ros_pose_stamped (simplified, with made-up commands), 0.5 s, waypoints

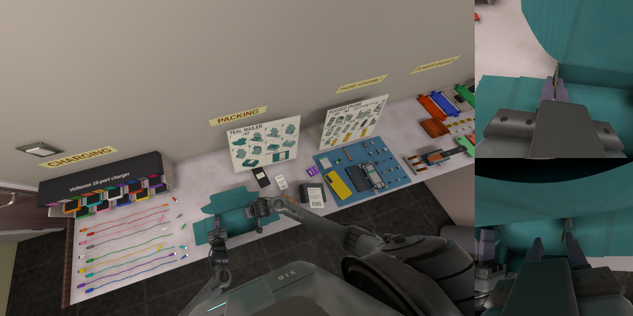R 222 -88 919, 2 24 -97, -7 -97 -24, 44. L 250 94 892, 80 -10 -58, -12 -99 1, 6. Base. Head -20 69. Camera 213 -19 1848, 34 -12 -93, -34 -94 0
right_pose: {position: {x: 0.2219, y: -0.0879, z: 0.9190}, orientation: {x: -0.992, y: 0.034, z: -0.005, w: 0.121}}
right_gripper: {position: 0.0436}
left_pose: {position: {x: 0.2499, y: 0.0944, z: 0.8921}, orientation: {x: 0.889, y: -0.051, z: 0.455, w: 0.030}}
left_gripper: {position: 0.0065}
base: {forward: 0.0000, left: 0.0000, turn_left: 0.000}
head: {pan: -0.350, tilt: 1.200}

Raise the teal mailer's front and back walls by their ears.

right_pose: {position: {x: 0.2156, y: -0.1124, z: 0.9425}, orientation: {x: -0.992, y: 0.034, z: -0.005, w: 0.121}}
right_gripper: {position: 0.0296}
left_pose: {position: {x: 0.2489, y: 0.0949, z: 0.8841}, orientation: {x: 0.886, y: -0.052, z: 0.460, w: 0.028}}
left_gripper: {position: 0.0003}
base: {forward: 0.0000, left: -0.0002, turn_left: 0.000}
